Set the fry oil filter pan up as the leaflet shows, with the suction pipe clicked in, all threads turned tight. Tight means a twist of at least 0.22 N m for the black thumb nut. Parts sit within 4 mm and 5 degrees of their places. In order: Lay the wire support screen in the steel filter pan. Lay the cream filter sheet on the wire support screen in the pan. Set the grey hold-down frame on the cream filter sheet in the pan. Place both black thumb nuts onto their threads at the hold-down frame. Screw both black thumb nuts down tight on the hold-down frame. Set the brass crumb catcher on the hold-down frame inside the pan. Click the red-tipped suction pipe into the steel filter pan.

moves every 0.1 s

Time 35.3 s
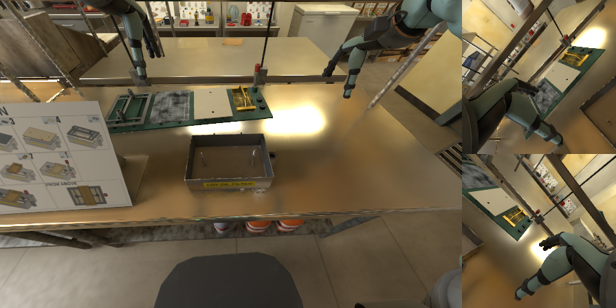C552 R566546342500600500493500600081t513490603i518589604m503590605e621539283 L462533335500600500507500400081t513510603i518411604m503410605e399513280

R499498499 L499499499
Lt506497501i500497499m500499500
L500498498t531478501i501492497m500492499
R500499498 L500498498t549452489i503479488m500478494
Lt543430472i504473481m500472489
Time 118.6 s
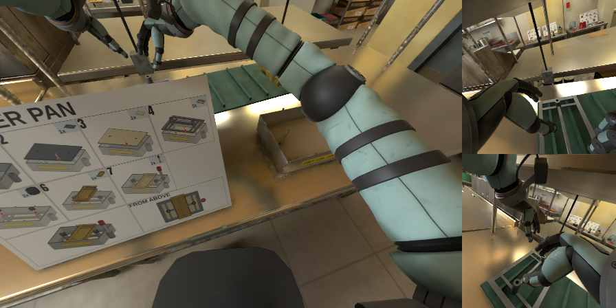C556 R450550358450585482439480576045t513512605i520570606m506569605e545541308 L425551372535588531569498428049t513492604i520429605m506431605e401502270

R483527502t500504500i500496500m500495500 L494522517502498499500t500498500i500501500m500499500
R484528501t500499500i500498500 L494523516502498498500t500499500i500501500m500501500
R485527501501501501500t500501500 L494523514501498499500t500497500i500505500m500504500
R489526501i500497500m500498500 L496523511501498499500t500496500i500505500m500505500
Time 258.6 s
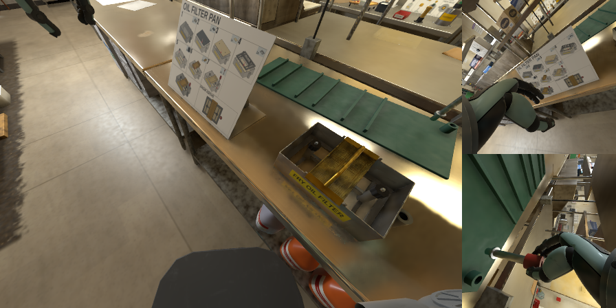C556 R673561351566571525466498594020t513522605i520555606m505554605e635537248 L443521324500600500465500406040t513487605i520434605m505435605e385511259

B488516494
B482524491
B478532489
B473539487
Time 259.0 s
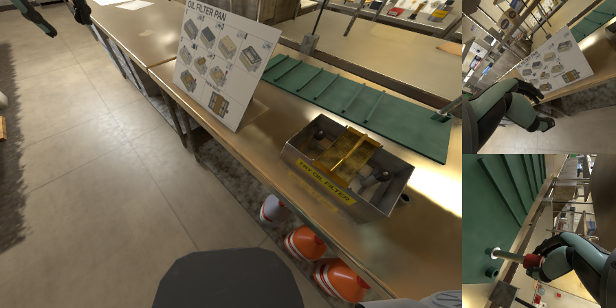C556 R673560350566570525466498594020t513522605i520555606m505554605e636536250 L442521324500600500465500406040t513487605i520434605m505435605e385512259

Rt501517495i498488496m501494498 B469545484
B466550482
B464552482
B463553482
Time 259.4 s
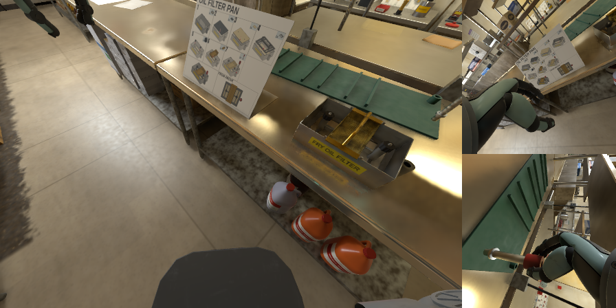C556 R673560351566571525466498594020t512522605i520555606m506554605e637537251 L443521324500600500465500406040t513487605i520434605m505435605e387512260

B463554481
B464553481
B466550482
B469546484
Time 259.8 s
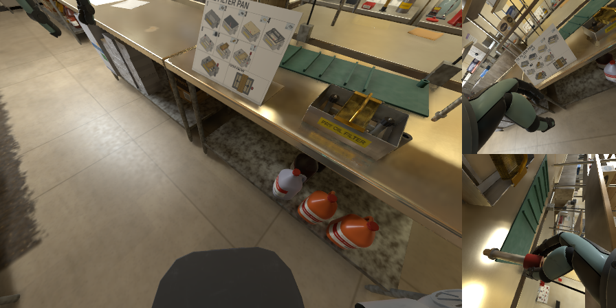C555 R674560351566570525466498594020t512522604i520555606m506555605e638537252 L443521325501600500465500406040t513487605i520434605m505435605e388512261

B472540486
B477533488
Rt503517495 B482526491
B487518494
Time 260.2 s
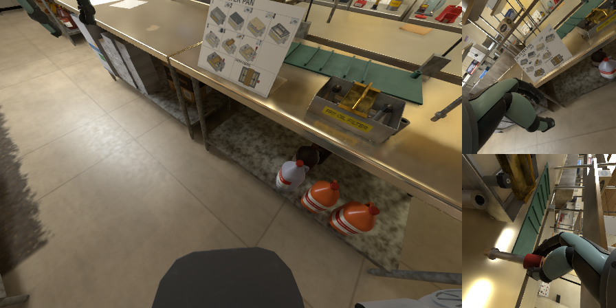C555 R674559351566570525466498594020t512522605i520555606m506554605e637538250 L443521325501600500465500406040t513487605i520434605m505435605e387512261

B493510497
hold
hold
hold
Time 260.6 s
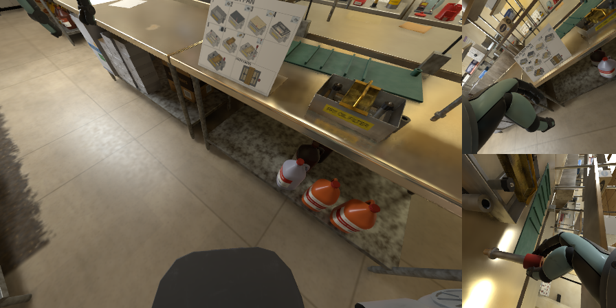C555 R674560351566571525466498594020t512522605i520555606m506554605e635538249 L443521325501600500465500406040t513487605i520434605m505435605e385512260

hold
R498495496500500499500
hold
hold
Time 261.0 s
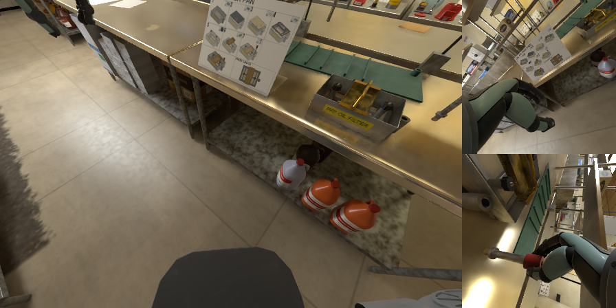C555 R674560351567570525466499594020t512522605i520555606m506554605e635537249 L443521324501600500465500406040t513487605i520434605m505435605e385511259

hold
hold
Rt504517495m499494498
R495495497
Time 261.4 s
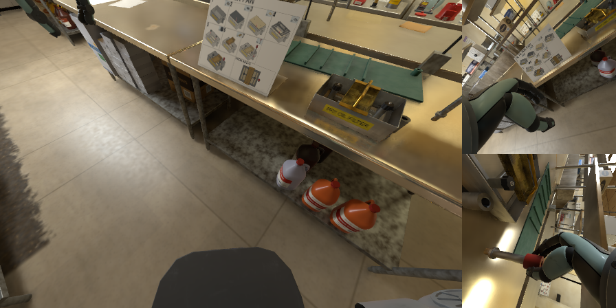C556 R673560351567570525466499594020t513522605i520555606m505554605e635537248 L443521324500600500465500406040t513487605i520434605m505435605e385511259

R488491497500499501500
R480485497500497503500
R472480497499496505500
R468479496499496506500
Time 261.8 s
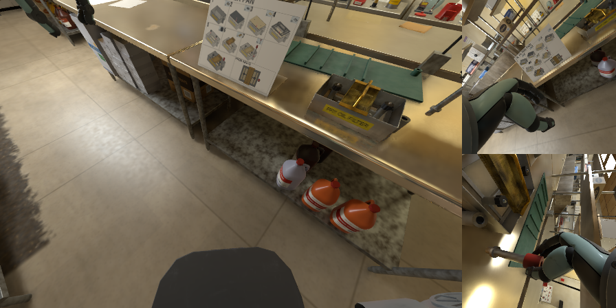C556 R664554351562574527462498592020t514522605i520555606m505554605e634532247 L443521324500600500465500406040t513487605i520434605m505435605e385511259

R468483496500497504500
R471491496500498503500
R474497496t501517495i499488496
R480502497
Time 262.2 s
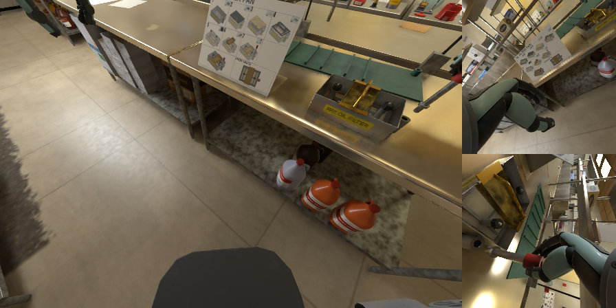C555 R652551350559576529460496592020t514522605i520555606m505554605e635532245 L443521324500600500465500406040t513487605i520434605m505435605e385511259

R486506497
R491506497
R496506498
R498504498
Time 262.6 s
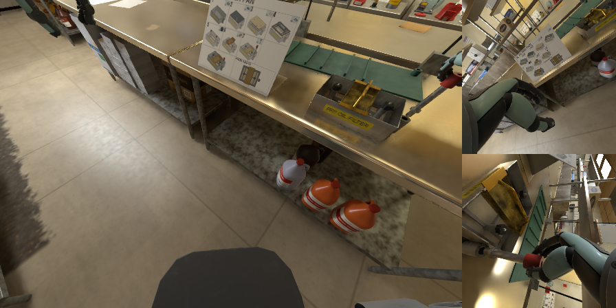C556 R649555350558576529460496592020t513522605i521555606m505554605e635534245 L443521324500600500465500406040t513487605i520434605m505435605e385511259

hold
hold
hold
R499498498
R499499498500500499500
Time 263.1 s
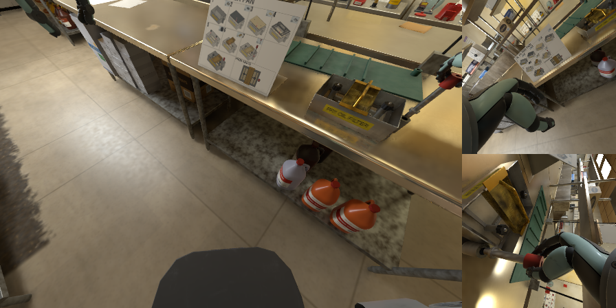C555 R649555350558576529460496592020t513522605i521555606m505554605e635534245 L443521324500600500465500406040t513487605i520434605m505435605e385511259

R499500498
R499501498499500499500
R499502498
R499502498
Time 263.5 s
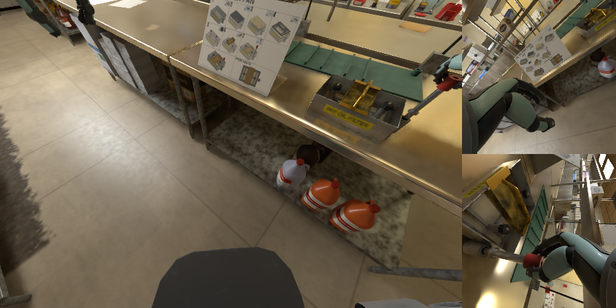C556 R649557350559576528460498592020t513522605i521555606m505554605e635534245 L443521324500600500465500406040t513487605i520434605m505435605e385511259

R499503497
R499503497
R499502498
R499501498
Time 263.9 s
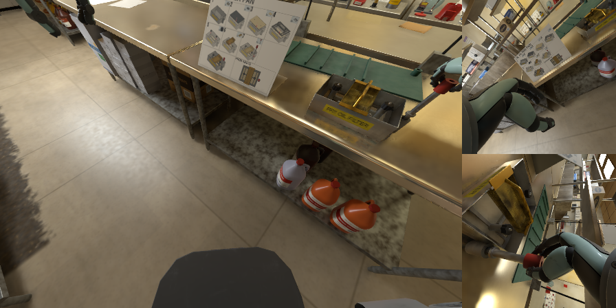C556 R649559350559576528460498592020t513522605i521555606m505554605e635535245 L443521324500600500465500406040t513487605i520434605m505435605e385511259

hold
hold
hold
R499500498t503523492i497485495m500492497
R499502498t503525491m500491497
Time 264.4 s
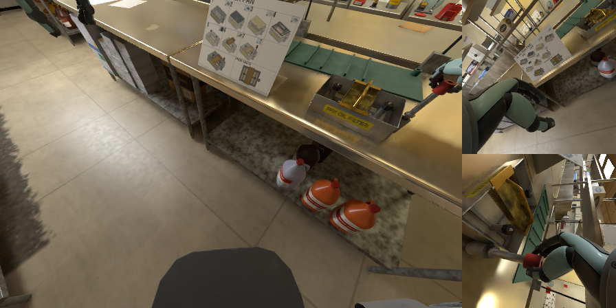C555 R649560350559576528460498592019t513522605i521555606m505554605e635535245 L443521324500600500465500406040t513487605i520434605m505435605e385511259

R498503498i497484495
R498504497i497484494
R499504497
R500503498
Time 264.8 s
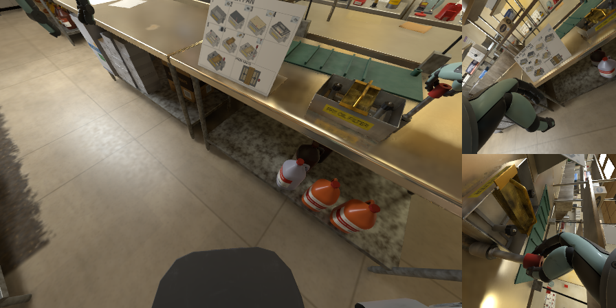C556 R649563350559576528460498592019t513523605i521555606m505553605e636537244 L443521324500600500465500406040t513487605i520434605m505435605e385511259

R499503498
R499503498
R500504497
R500504498
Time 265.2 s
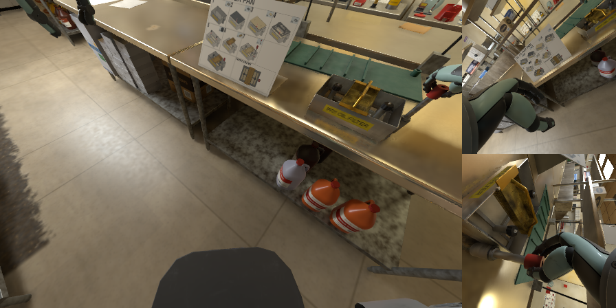C555 R649563350559575528460497592019t511523604i520554606m505553605e636537245 L443521324501600500465500406040t513487605i520434605m505435605e385512260

R501504498
Rt506525491m500491496
hold
hold
R500501498
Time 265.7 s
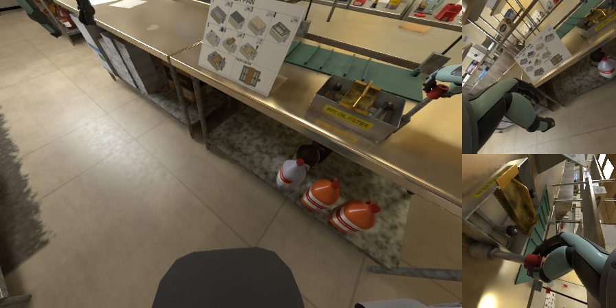C555 R649563350559575528460497592019t511523604i520554605m505554605e636537245 L443521324501600500465500406040t513487605i520434605m505435605e385512260

R500499498
R500498498
R500496498
R499495497
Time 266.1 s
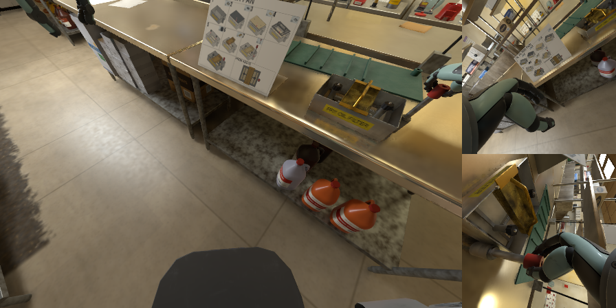C556 R649563350559576528460498592019t513523605i521554606m506553605e636537244 L443521324500600500465500406040t513487605i520434605m505435605e385511259

R499494497
hold
R498494497
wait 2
R498496497
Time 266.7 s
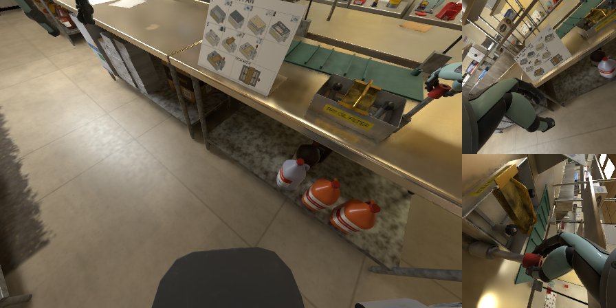C556 R649563350559576528460498591019t514523605i521555606m506553605e635537244 L443521324500600500465500406040t513487605i520434605m505435605e385511259

R498498497t503519494i497488496m499493497
Rt501507498i499496499m500498499
Rt500499500i500501500m500501500
Rt500499500i500501500m500501500
Rt500498500i500501500m500502500
Rt501498500i500502500m500502500
